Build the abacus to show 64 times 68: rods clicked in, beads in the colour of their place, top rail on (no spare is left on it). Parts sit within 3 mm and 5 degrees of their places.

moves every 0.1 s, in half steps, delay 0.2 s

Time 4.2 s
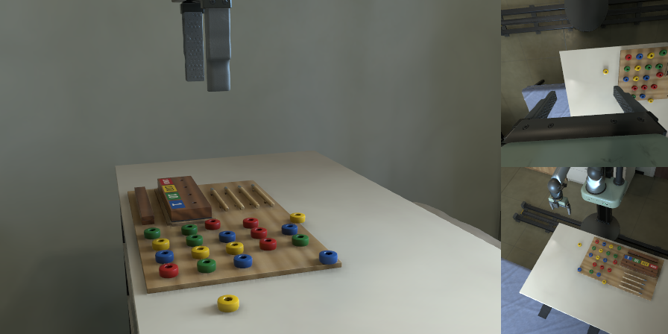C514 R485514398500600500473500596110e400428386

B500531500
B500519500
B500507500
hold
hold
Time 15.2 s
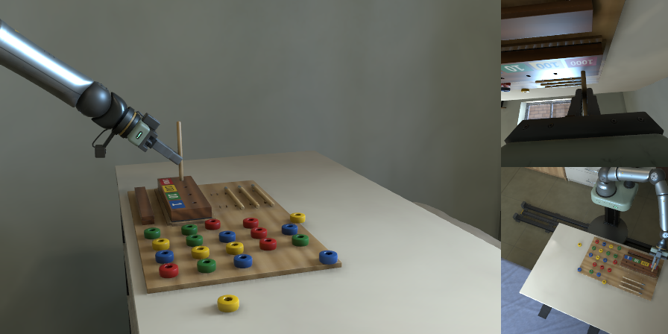C514 R458572556574564520474500596009e363488486

R500496500500500500513
hold
hold
hold
hold
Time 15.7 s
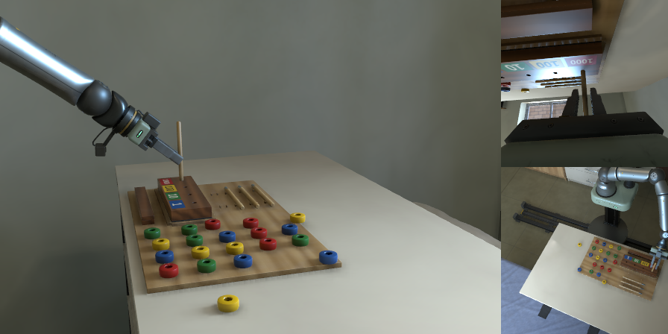C514 R458571556574565520474500596022e364487486

hold
R491498495502504504500
R484498489505506507500
R484504479512514517500
R489512470517524530500
R502518464521532539500
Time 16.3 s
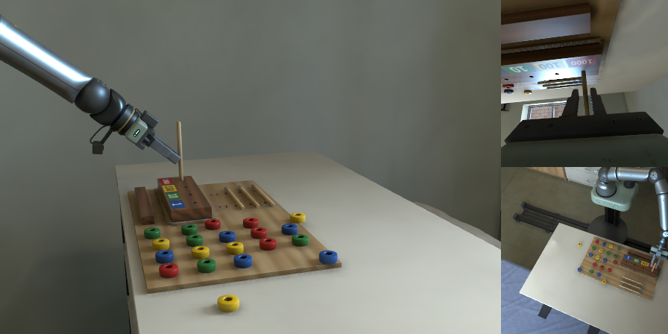C514 R455572554572567519477496597022e364483484

R511524465523534544500
R521524467524536546500
R529520470526536545500
R536514478526536545500
R544508485526536545500
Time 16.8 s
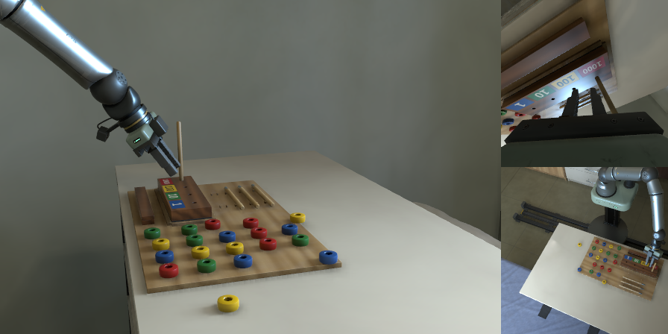C514 R457576546550585517510475596022e381473480

R547504493526536545500
R549502496526536545500
R548500501526536545500
R549502503526536545500
R548506505527536547500
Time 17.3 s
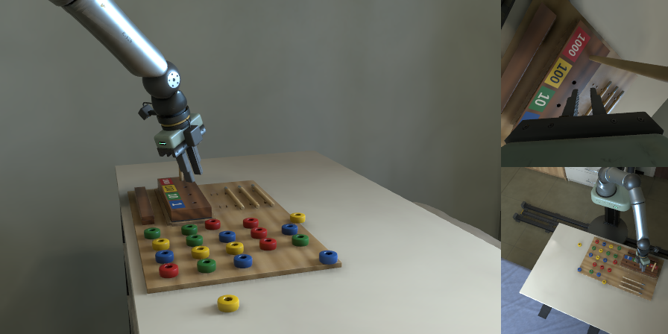C514 R469579542519594527555467577022e412469469

R548508505529536546500
R546512506528536545500
R544514505525534544500
R537520504522530536500
R528524503516524528500
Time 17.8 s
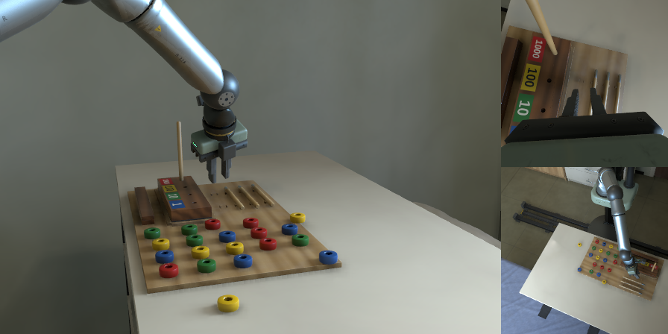C514 R482580543492587549588484544022e437479458

R514520503510512518500
R507514501505504507500
R502508499503502501500
hold
hold
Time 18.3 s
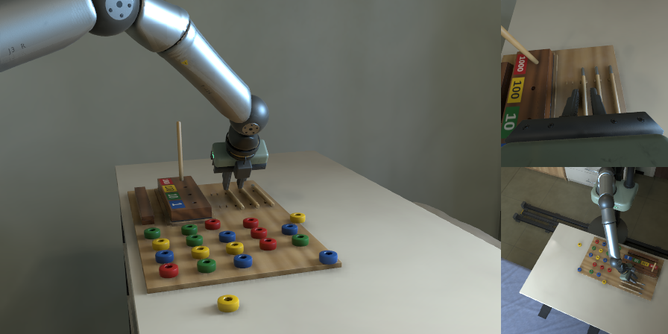C514 R488585544483577562596500526022e448489452

hold
R498510501500500500497
R497518499500500500494
R499522498
R498520496
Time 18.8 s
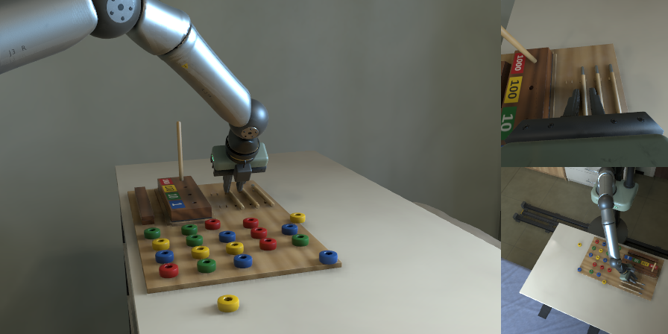C514 R488587544483577562597500526016e448490452

R497514499
R500504500
hold
R500502500500500500484
hold
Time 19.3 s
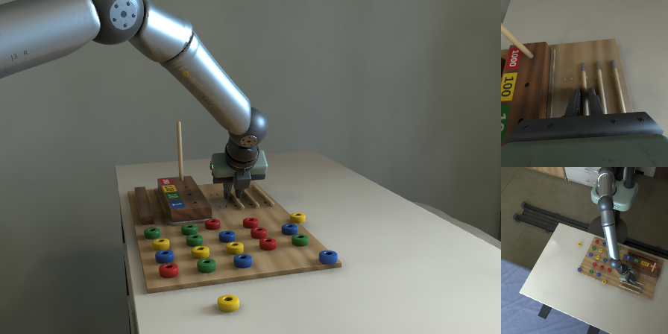C514 R488590544483576562597500526016e449492452

hold
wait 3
R500492500
R500480500499498498500
R499464498494492492500
R498458496488486483500
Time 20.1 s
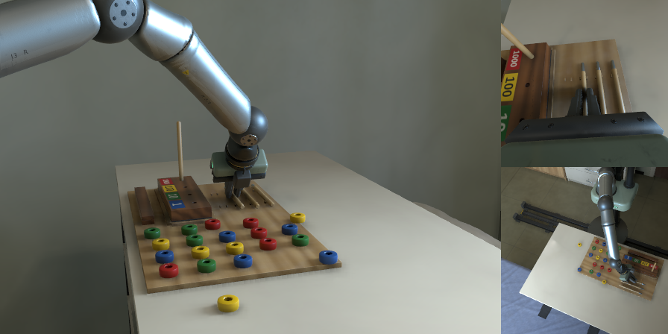C514 R488588544483576562597500526009e449492452

R496460495484478472500
R494466492478470464500
R492470492475466456500
R489470496474464455500
R486470497474464455500
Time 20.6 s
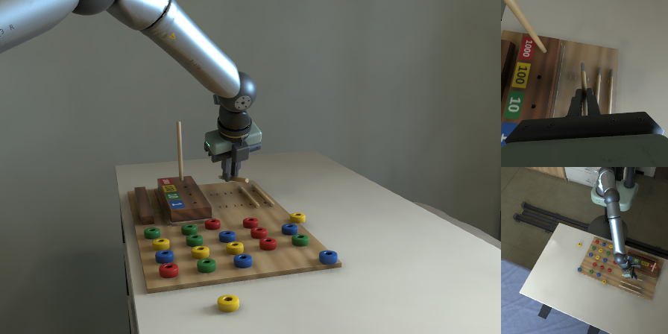C514 R487578542492588548587482546009e440481456

R482472499474464455500
R478474499474464455500
R475474502472464455500
R472474501472464455500
R468476503474464455500
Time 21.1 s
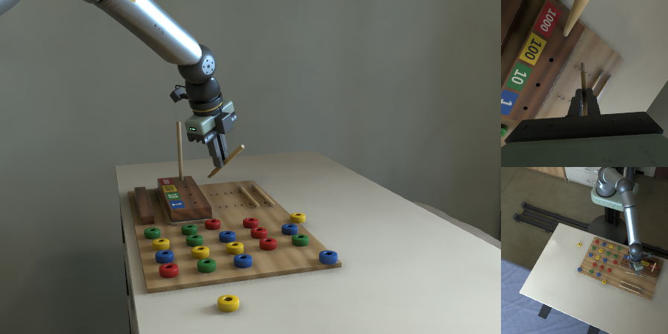C514 R482570541520594527553467578009e421471465

R466480502474464455500
R464482502474464455500
R460486502474464455500
R457490501474466455500
R456494499475466456500
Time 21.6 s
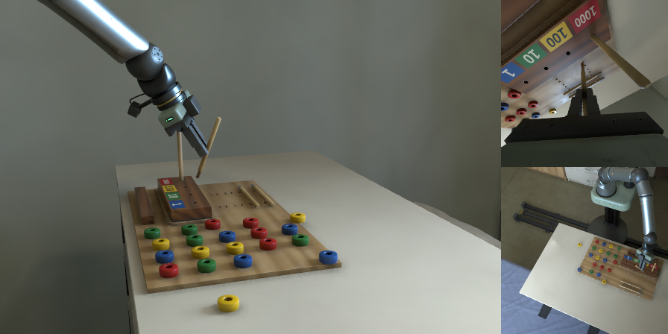C514 R473564542551584517508475597009e396467473

R458496499478468459500
R469504498482476469500
R480510500489486479500
R493512499496494491500
R496510500
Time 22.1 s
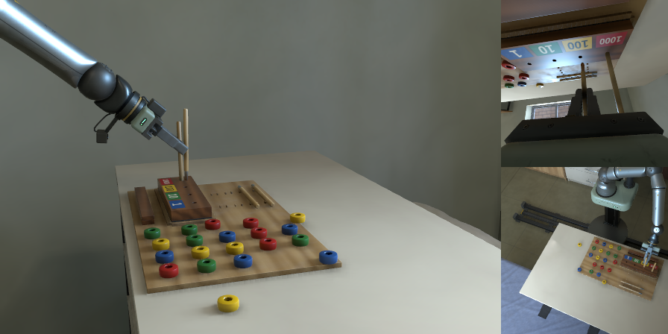C514 R463564542573566520475498597009e366474480

R500506500500500500500
hold
R500500500
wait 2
R499502498
R499504498498500501500
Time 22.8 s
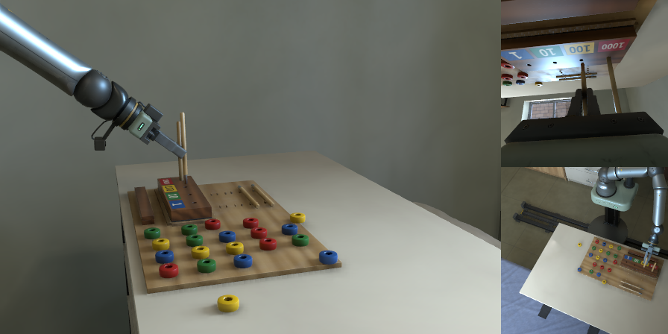C514 R462565542574564520474500597009e361477481

R499508498
R499514498
R499524498
R500528500
R500530500
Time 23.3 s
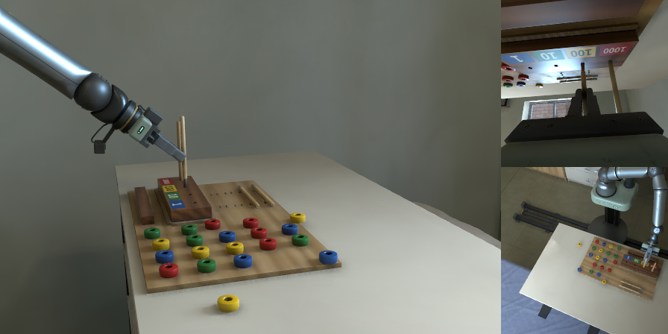C514 R462569541574565520474500597009e361479482

R500528500
R500520500
R500522500
hold
hold
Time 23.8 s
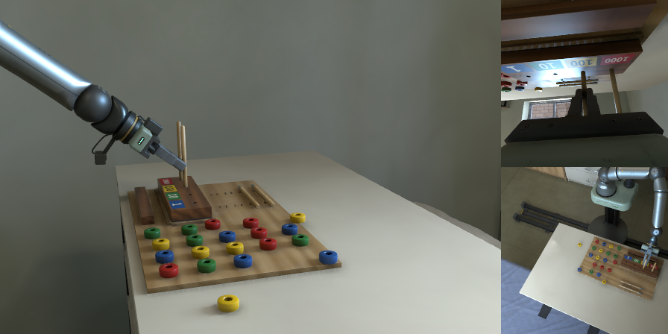C514 R462572541575563520474500596009e359484484

R499516498
R499508498
R499502498
R500496500
R500494500
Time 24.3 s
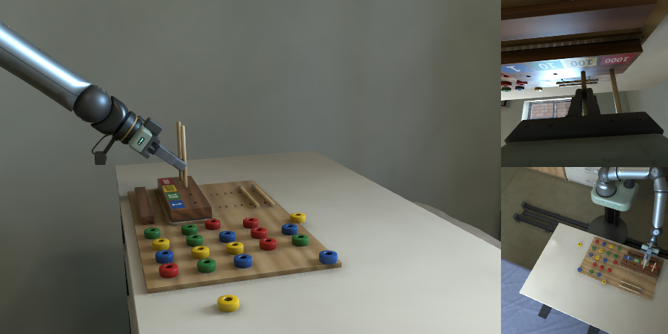C514 R462572541575563520474500596009e359484484

hold
hold
R500494500500500500513
hold
hold
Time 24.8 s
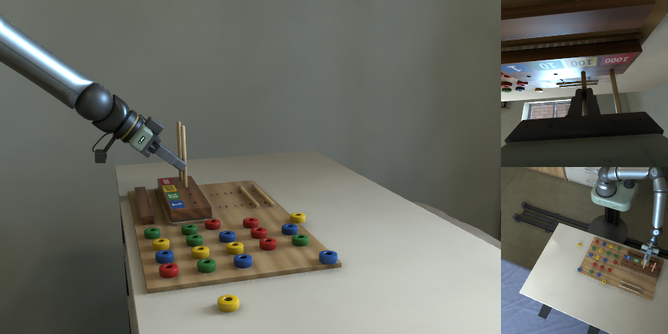C514 R462572541573565520474500596014e361482483

hold
hold
hold
R491498493501502502500
R483498486505506507500
R481504471512516517500
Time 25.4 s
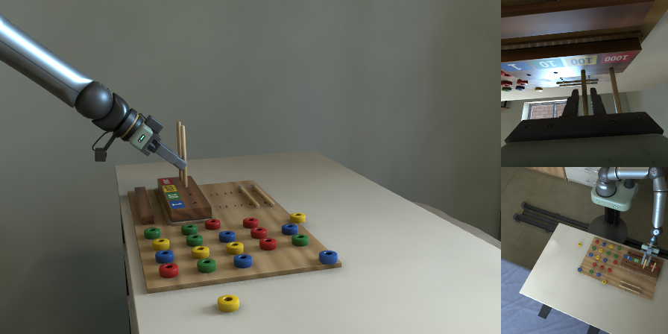C514 R462572541573565520474500597022e361481483

R484514457517524530500
R493520449521530539500
R501526447523534544500
R513526455524536546500
R525520467526536545500
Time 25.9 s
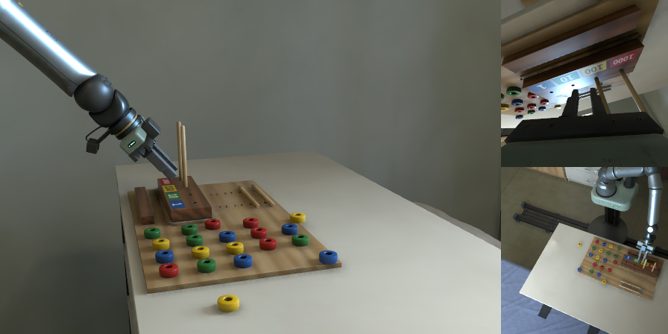C514 R458576529556581516501479598022e375467476

R539510494526536545500
R550500520526536545500
R553496536526536545500
R553494542527536547500
R557496545527536547500
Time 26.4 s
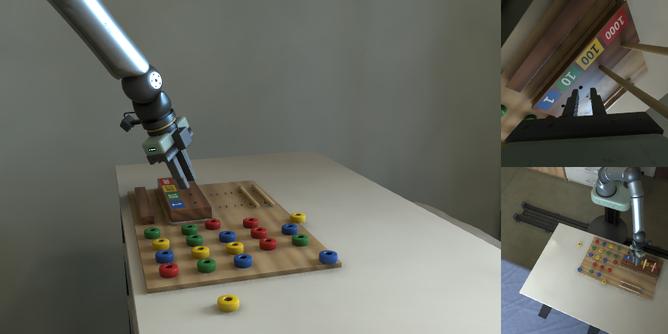C514 R468578530525594524546467583022e411462464

R558500545528536545500
R557506541528536545500
R559510536527538547500
R562516532527538547500
R560520528527536543500
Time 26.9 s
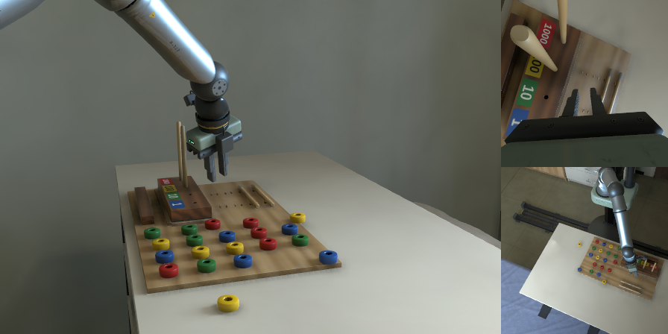C514 R484578541496590543583479552022e437477456

R553526521524530535500
R541528515519522529500
R523522508512514517500
R510516502505506507500
hold
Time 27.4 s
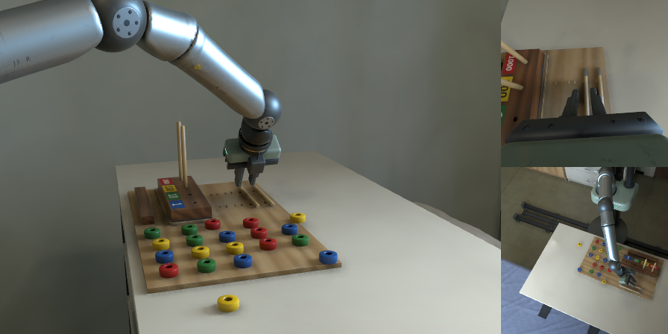C514 R496584546483577561596499527022e451496452

R502506499
hold
hold
R500508500500500500497
R499516498500500500494
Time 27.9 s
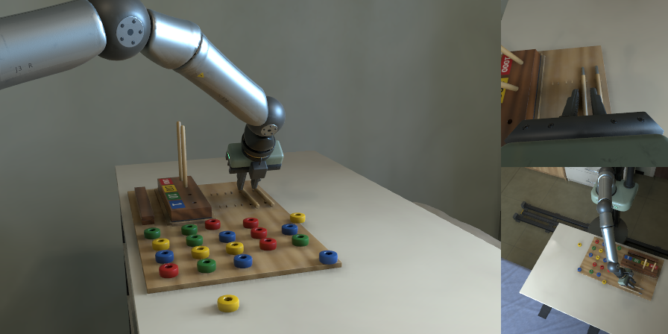C514 R496585546483577562596500526022e451498452

R499522498
R499520498
hold
R500504500
hold
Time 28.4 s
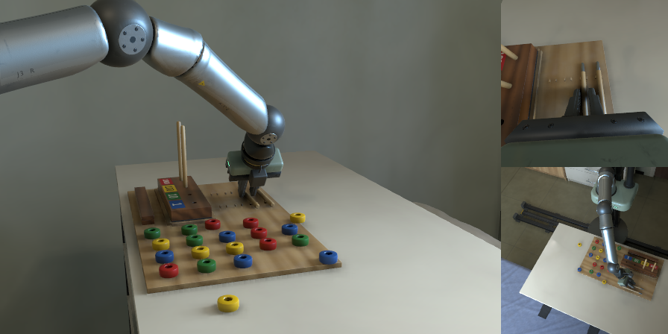C514 R496590546483577562596500526016e452500452

R500500500500500500484
hold
hold
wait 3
R500490500
R500478500499500498500
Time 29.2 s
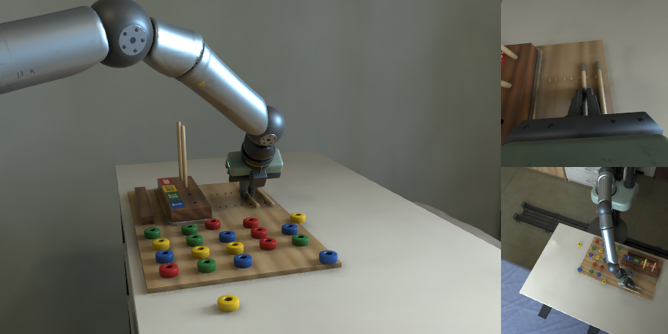C514 R496590546483577562596500527009e452500452

R498466494494494492500
R495460489490486482500
R494460485484476472500
R491468480478470464500
R489472479475466458500
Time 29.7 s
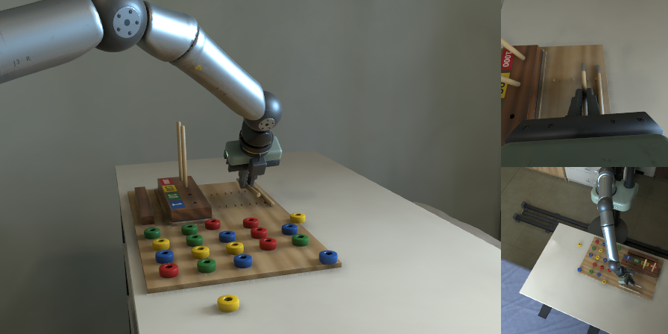C514 R496583545486580558595494531009e449493452

R484470479474464455500
R481470480472464455500
R479472481472464455500
R475474482474464455500
R471474484474464455500
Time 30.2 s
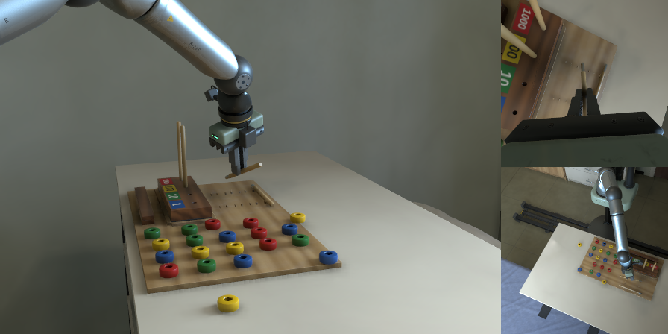C514 R492574539505593537572471563009e435477458

R467474484472464455500
R465478485472464455500
R461480484474464455500
R459482485474464455500
R456484484474466455500
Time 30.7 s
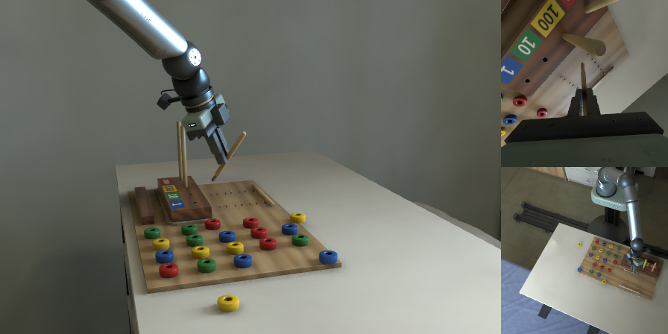C514 R484567534535591520531468590009e413465465

R453488483474466455500
R451494482475466456500
R453498483476468460500
R464502487482476469500
R477508492489486479500
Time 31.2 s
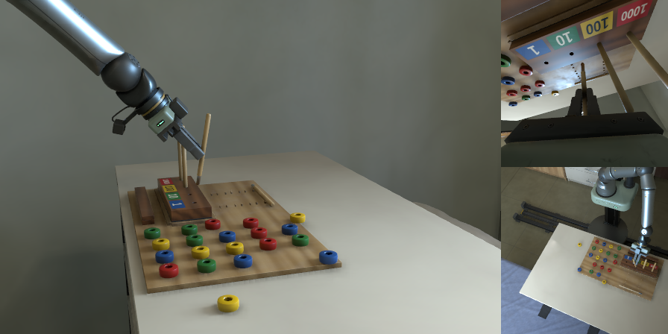C514 R472563529565574518488488598009e379464474

R489512496496494491500
R497510499499498498500
hold
hold
hold
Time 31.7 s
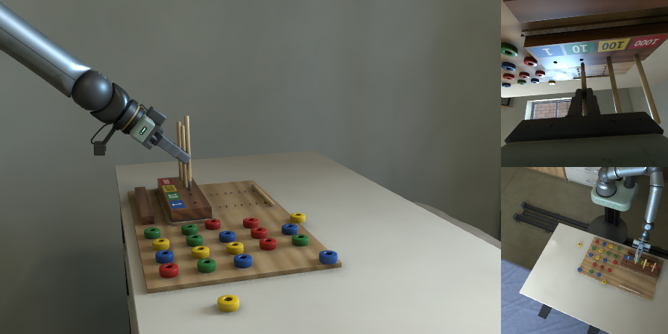C514 R466565527574564520474500597009e360473478

R500502500
R499504498
R499508498499500498500
R499514498
R498524501
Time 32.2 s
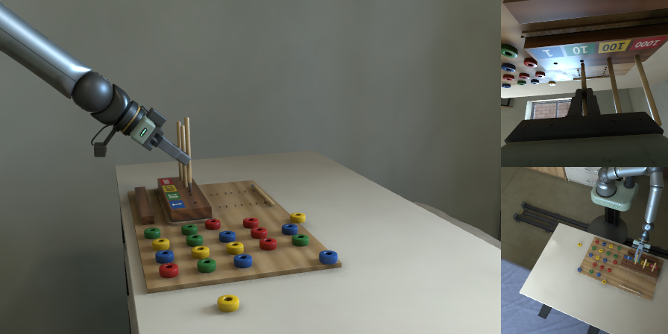C514 R466566527574564520474500597009e359474479

R498530501
R500530500
R500526500
R500520500
R497524499
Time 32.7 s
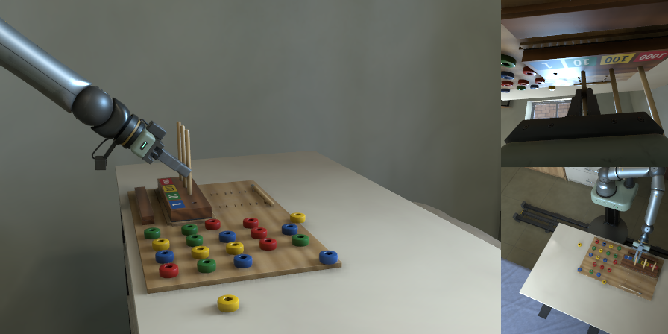C514 R466572527575563520474500597009e358481482

hold
hold
R500516500
R500508500
R500502500
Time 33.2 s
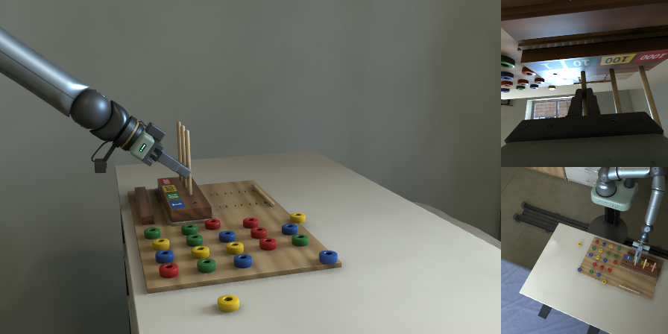C514 R466572527576562520474500597009e356483482

R500496500
R500494500
hold
hold
R500494500500500500513
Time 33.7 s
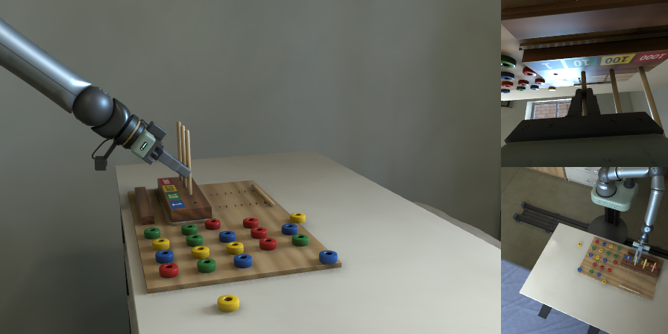C514 R466572527574564520474500597009e359480482

hold
hold
hold
hold
hold
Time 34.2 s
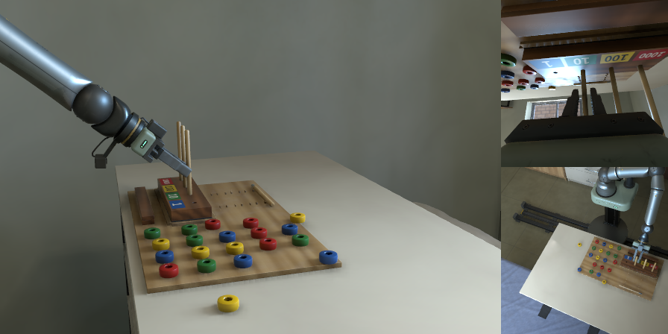C514 R466571527574564520474500597022e359479481

R491498493503502501500
R483496486505506507500
R483496470510514518500
R492500456517524530500
R503506446521532539500
R516508447523534544500
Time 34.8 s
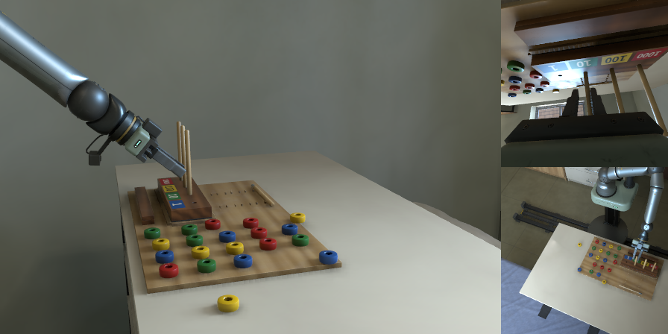C514 R463571523571568519479495598022e360473478

R532506458526536545500
R544498475525536544500
R556492498525534544500e646476430
R563490519526534545500e635502440
R564492538527536547500e627522452
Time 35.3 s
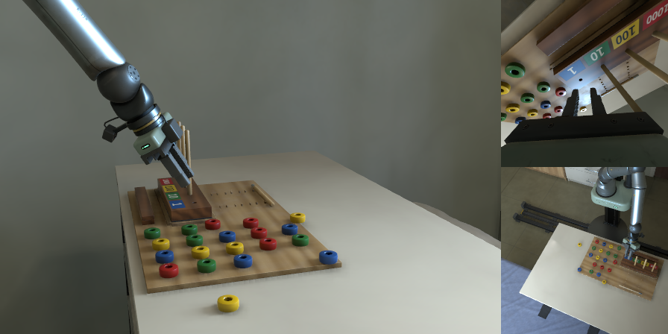C514 R469572511546587517519472594022e395454462

R564492548527536547500
R561496556529536546500
R560502563529536546500
R560510568527536547500
R557518571528536545500
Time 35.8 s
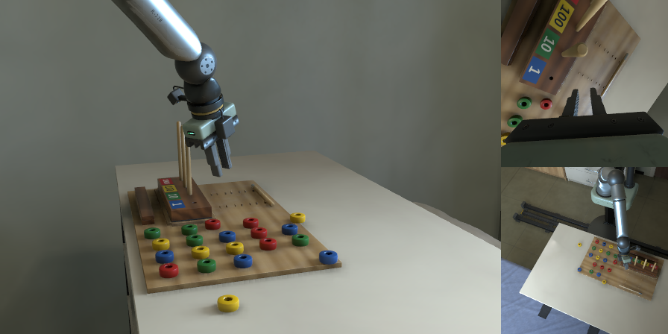C514 R487570523510594532566469569022e432465451

R551530574528538545500
R547544573528536545500
R538554564523530538500
R527554547519524529500
R513540529512516519500
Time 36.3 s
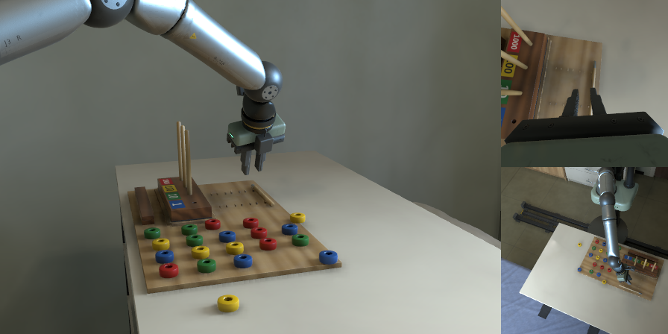C514 R500576541488584553591489539022e447490453

R507528512506508508500
R502514504
hold
hold
R500510500500500500497
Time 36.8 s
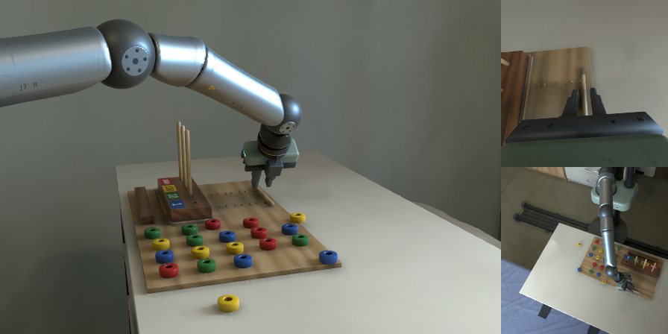C514 R504585548483577562596500526022e452508455

R500520500500500500494
R497524499
R497520499
hold
hold
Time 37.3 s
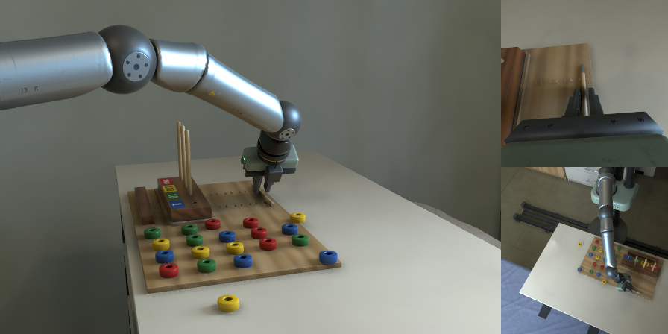C514 R504589548483577562596500526016e452511455

hold
R498502501500500500484
hold
hold
hold
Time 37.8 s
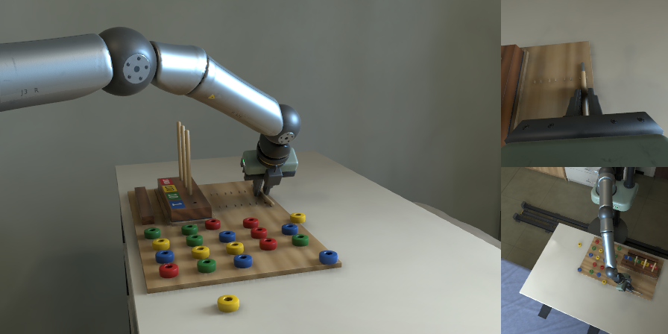C514 R504590548483577562597500526009e452511455

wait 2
R500492500
R500480500
R500464489497494493500
R498458479490486482500
R492460466483476470500
R484466459477468462500
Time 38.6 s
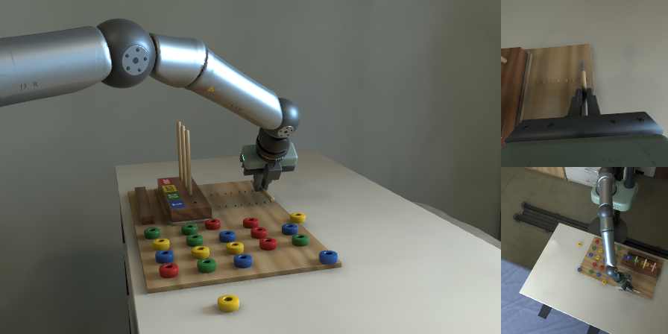C514 R504584547485579560596496529009e451502454

R481468456475466458500
R479468457473464457500
R475468458472464455500
R471468463474464455500
R468470466474464455500
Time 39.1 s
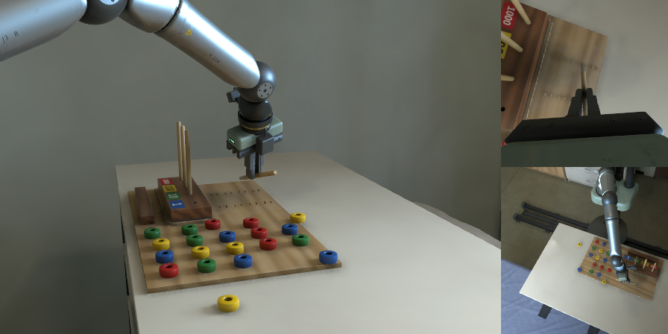C514 R500576536499591541578475557009e442483455

R466472467472464455500
R462472468472466455500
R459474470474464455500
R454478470474464455500
R454482470472466455500
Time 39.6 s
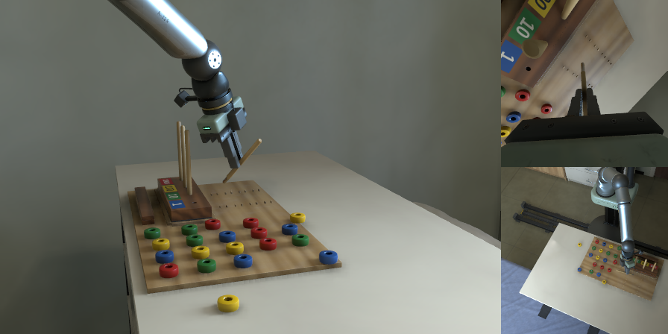C514 R490567526532592522535467588009e415460460

R452486470472466455500
R451492471474464455500
R452496470475466456500
R456498473475468458500
R465504480484476468500
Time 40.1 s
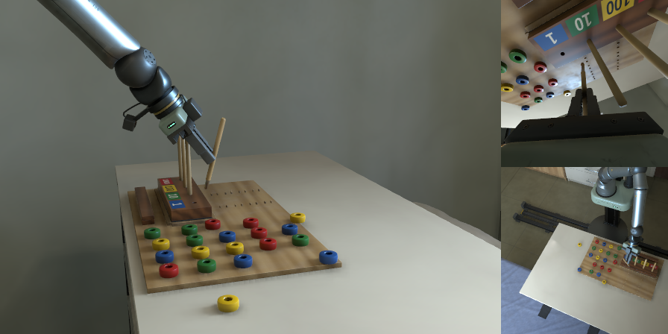C514 R478563517559579517495482598009e387458468

R478510490491486480500
R491512495495494489500
R497510499
hold
hold
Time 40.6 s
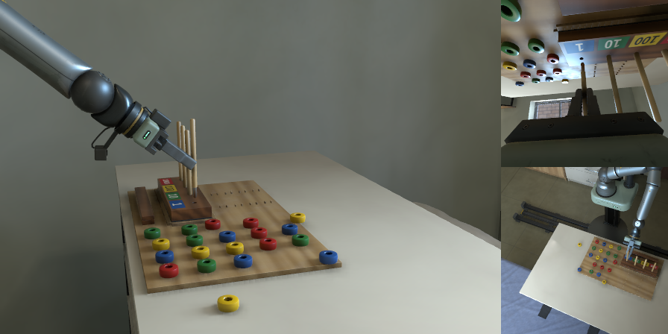C514 R470564513574564520474500597009e359472477

hold
R500502500
R499504498498500501500
R497510499
R498514501
R500522500
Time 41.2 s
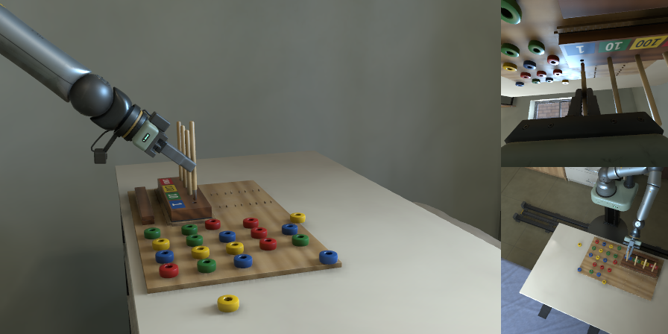C514 R470566512574564520474500597009e358473478

R500530500
R500532500
R499528498
R499520498
R500522500
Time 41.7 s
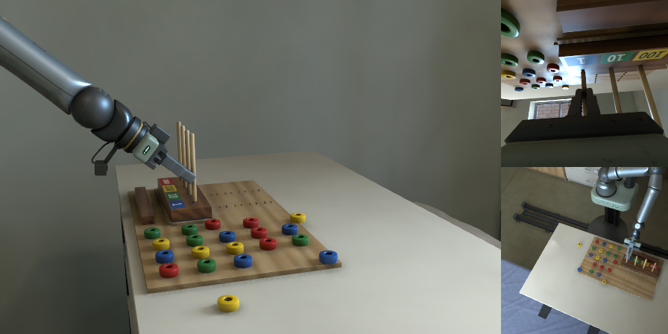C514 R470572512574564520474500597009e357480481

hold
hold
R500514500
R500508500
R500500500
